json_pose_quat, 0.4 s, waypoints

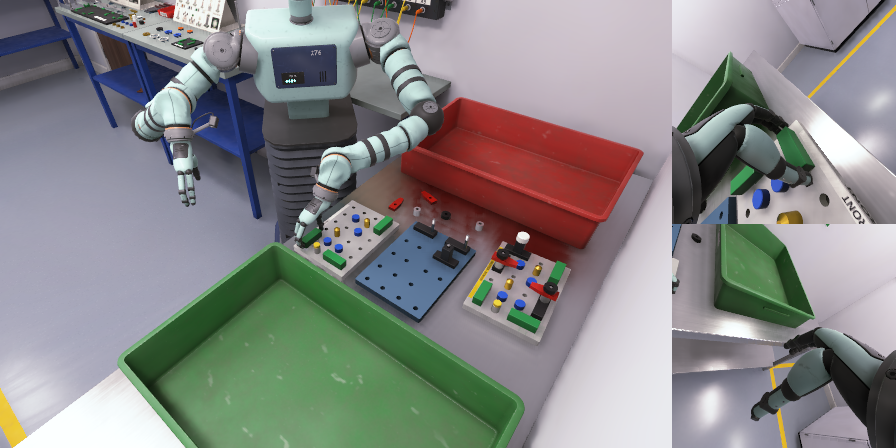R 509 -292 192, 0 1 -100, 100 0 0, 81, tips 13 -10 103, 18 89 104, 3 90 105. L 542 -21 36, 0 0 -100, -70 71 0, 66, tips 12 2 105, 20 -77 106, 5 -77 105. Base. Camera 1327 1 783, -74 4 -67, 8 100 -3
{"right": {"position": [0.509, -0.292, 0.192], "rotation": [0.002, -0.708, -0.706, -0.002], "gripper": 0.081, "thumb": [0.013, -0.010, 0.103], "index": [0.018, 0.089, 0.104], "middle": [0.003, 0.090, 0.105]}, "left": {"position": [0.542, -0.021, 0.036], "rotation": [0.000, 0.379, -0.925, -0.001], "gripper": 0.066, "thumb": [0.012, 0.002, 0.105], "index": [0.020, -0.077, 0.106], "middle": [0.005, -0.077, 0.105]}, "base": [0.000, 0.000, 0.000]}

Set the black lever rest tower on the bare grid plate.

{"left": {"position": [0.542, -0.021, 0.050], "gripper": 0.070, "index": [0.020, -0.081, 0.106], "middle": [0.005, -0.081, 0.105]}}
